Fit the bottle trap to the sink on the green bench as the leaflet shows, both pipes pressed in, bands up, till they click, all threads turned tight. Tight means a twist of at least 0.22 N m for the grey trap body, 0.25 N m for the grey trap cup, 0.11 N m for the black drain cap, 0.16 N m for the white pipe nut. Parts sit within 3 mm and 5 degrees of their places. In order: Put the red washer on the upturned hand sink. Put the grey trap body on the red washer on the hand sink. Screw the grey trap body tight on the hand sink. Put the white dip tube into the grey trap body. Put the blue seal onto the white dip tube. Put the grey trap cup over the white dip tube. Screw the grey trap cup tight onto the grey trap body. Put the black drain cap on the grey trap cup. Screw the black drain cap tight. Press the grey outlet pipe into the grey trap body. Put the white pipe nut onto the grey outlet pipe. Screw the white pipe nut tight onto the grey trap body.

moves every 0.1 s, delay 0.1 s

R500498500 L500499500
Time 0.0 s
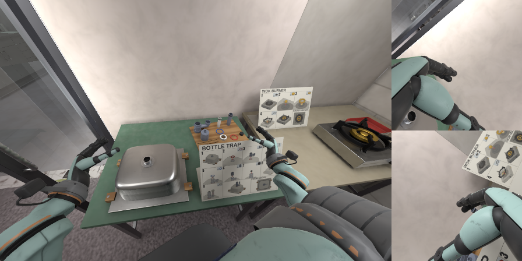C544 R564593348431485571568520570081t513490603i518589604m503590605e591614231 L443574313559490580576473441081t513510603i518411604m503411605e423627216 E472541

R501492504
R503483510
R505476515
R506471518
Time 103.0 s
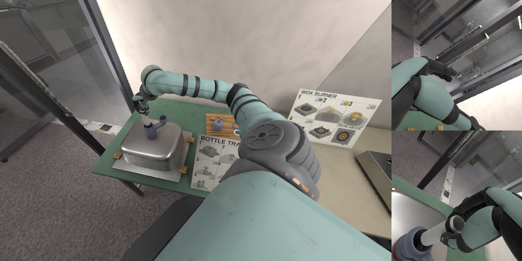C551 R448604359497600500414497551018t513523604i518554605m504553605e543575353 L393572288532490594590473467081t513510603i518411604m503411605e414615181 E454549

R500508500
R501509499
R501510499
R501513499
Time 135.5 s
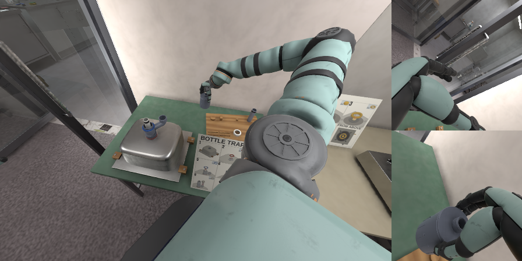C551 R514607398500600500456500590052t513507605i518572605m503572605e579530341 L393572288532490594590473467081t513510603i518411604m503411605e414614181 E454549

R452478484500507500500
R453480482499507500500
R453482480500507500500e464492515
R453485477500508500500
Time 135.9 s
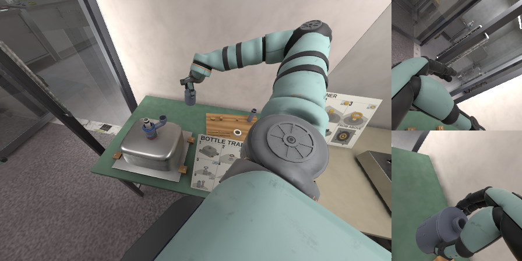C551 R493599391500600499467501594052t513507605i518572605m503572605e565528348 L393572288532490594590473467081t513510603i518411604m503411605e414614181 E454549

R454486475500508500500
R455488473500507500500
R456489470500507500500
R457490468500508501500
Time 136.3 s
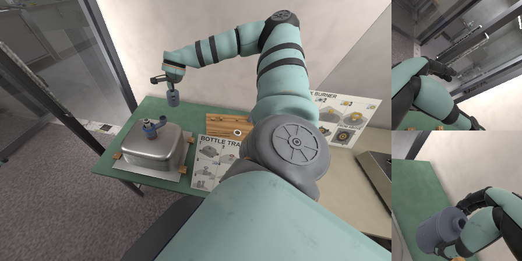C551 R473594381500600499478501598052t513507605i518572605m503572605e547525352 L393572288532490594590473467081t513510603i518411604m503411605e415615181 E454549

R459491466500508501500
R461493465499509500500
R464498465499510500500
R469505467500509500500
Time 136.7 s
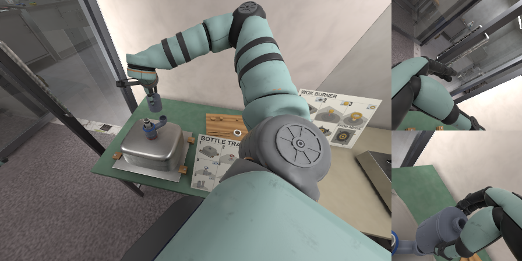C551 R455591366499600498492502600052t513507605i518572605m503572605e525523351 L393572288532490594590473467081t513510603i518411604m503411605e415615181 E454549

R481514478500506500500
R494523491500503501500
R500525498500501501500t502519497i498488499m501493499
R502521500
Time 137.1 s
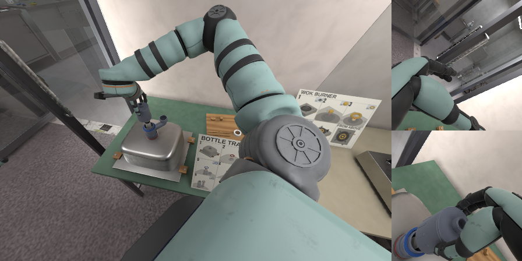C551 R448600359499600499500501600052t513507605i518572605m503572605e516528351 L393572288532490594590473467081t513510603i518411604m503411605e415615181 E454549

R502512500
hold
hold
hold
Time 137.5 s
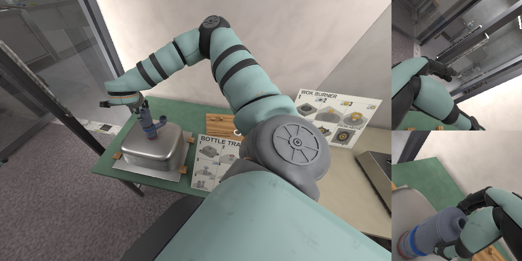C551 R448604358499600499500501600052t514507604i517572605m503572605e515530351 L393572287532490594590473467081t513510603i518411604m503411605e415615181 E454549

hold
hold
R502499500
R502499501t500519498
hold
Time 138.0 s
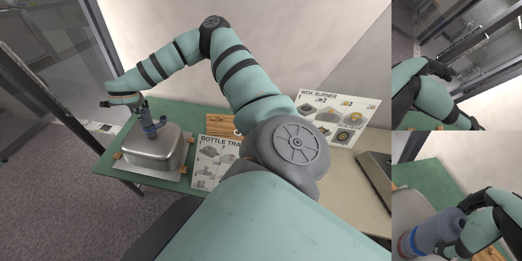C551 R448604359499600498500501600052t514507604i517572605m503572605e515530351 L393572288532490594590473467081t513510603i518411604m503411605e415615181 E454549

hold
hold
R502503499
R502507499501500500500
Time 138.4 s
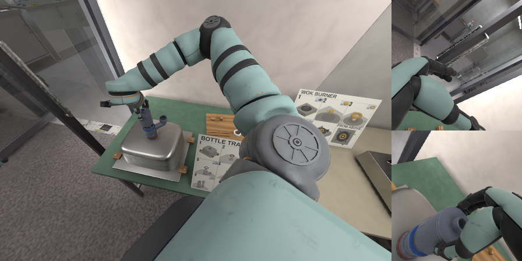C551 R448605359499600499500501600052t513507604i517572605m503572605e515530351 L393572288532490594590473467081t513510603i518411604m503411605e415615181 E454549

R502508499
R502508499
R501507500
R501506500
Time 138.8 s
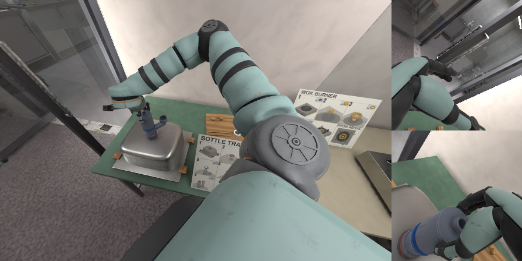C551 R448609359499600499500501600052t513507604i517572605m503572605e514533351 L393572288532490594590473467081t513510603i518411604m503411605e415615181 E454549

hold
R502501499
hold
hold
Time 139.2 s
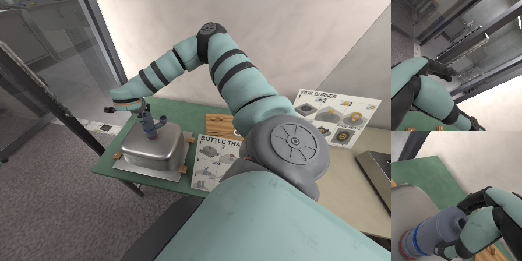C551 R448610359499600500500500600052t513507604i517572605m503572605e514533351 L393572288532490594590473467081t513510603i518411604m503411605e415615181 E454549

R502501500500522500500
R502501500500544500500t499520498i500489500m501493500
R501501500499553499500
R502501500499555499500
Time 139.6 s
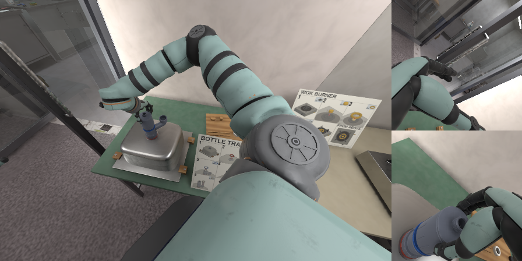C551 R448610360499600500550501587052t512507604i517571605m504572605e504535348 L393572288532490594590473467081t513510603i518411604m503411605e415615182 E454549

R503501500500555500500
R503501500500556500500
R503501500500556500500t502520498m500493499
R503501499500555500500
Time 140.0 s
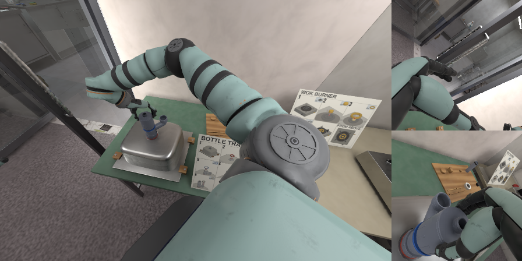C551 R449610360500600501598500521052t511507604i518571606m504572605e493541342 L393572288532490594590473467081t513510603i518411604m503411605e415615181 E454549

R503501499500555501500
R502501499500556501500
R502501499500556501500
R502501499500555500500t503520498i499489499e514523509
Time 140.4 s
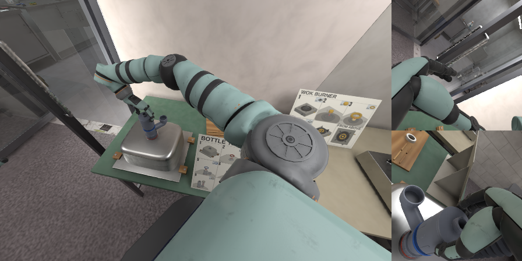C551 R449610359500600501581501441052t512507604i518572606m504572605e492549341 L393572287532490594590473467081t513510603i518411604m503411605e415615181 E454549

R502502499499555500500
R502502498499555501500
R502502498500555501500
R502502499500556501500
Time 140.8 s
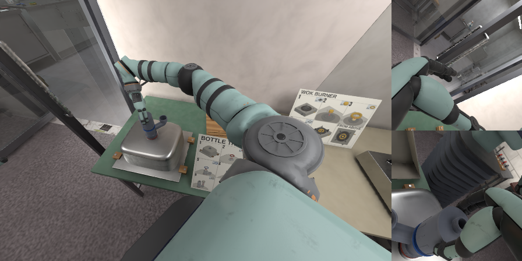C551 R449610359501600501511501401052t514506604i517571605m504571605e507559350 L393572287532490594590473467081t513510603i518411604m503411605e415615181 E454549

R502501499500557501500
R501501499499557501500e551539505
R501501500499556501500
R501501500500556501500
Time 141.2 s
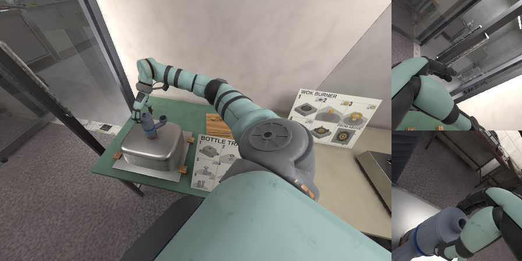C551 R449610359502600500433501426052t513507604i517571605m504572605e529574353 L393572288532490594590473467081t513510603i518411604m503411605e414615181 E454549

R501501499500556501500e536529492
R501501499500555501500
R501501500500554501500
R500501500500549501500
